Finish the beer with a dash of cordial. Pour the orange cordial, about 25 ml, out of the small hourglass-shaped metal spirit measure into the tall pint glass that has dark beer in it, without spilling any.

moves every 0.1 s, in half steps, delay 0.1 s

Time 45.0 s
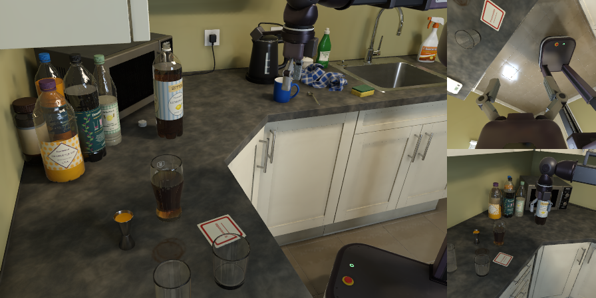C529 R541568450500600500542500591070e563519461

hold
R497500498
R487500494501498503500
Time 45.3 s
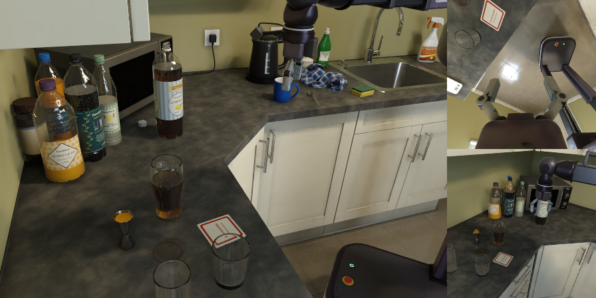C529 R541568450500600500542500591070e563519461

R467500487502494508500
R446500480503492514500
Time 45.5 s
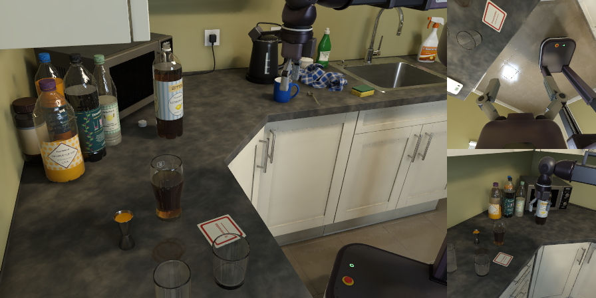C529 R538568449497600501541500591070e561519460

R423498471505490521500
R408494464506488523500
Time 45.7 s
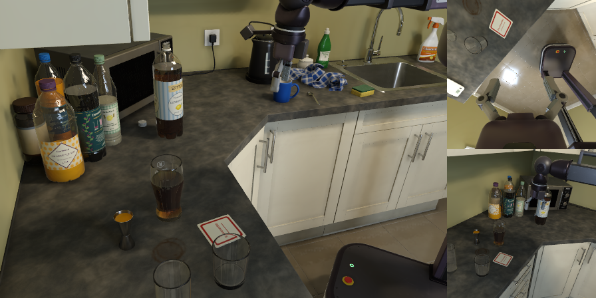C529 R530568446490599502537501593070e556519456

R397492459506486526500
R393490454505484528500
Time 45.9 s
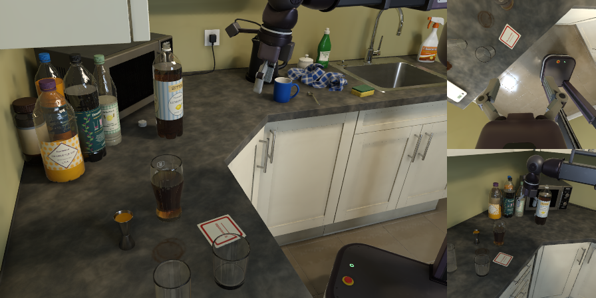C529 R518567441480598504532502595070e550519451

R393486454507484529500
R395482455507486529500
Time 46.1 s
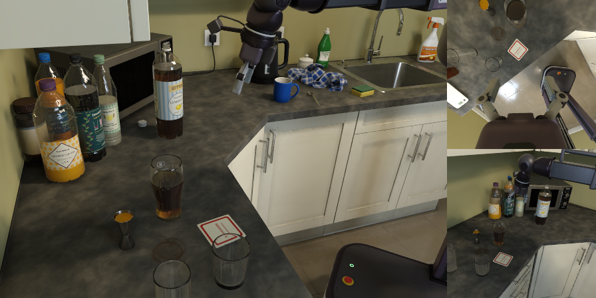C529 R507566436470595505526503597070e543519445

R399482450505486528500
R398480447505484528500
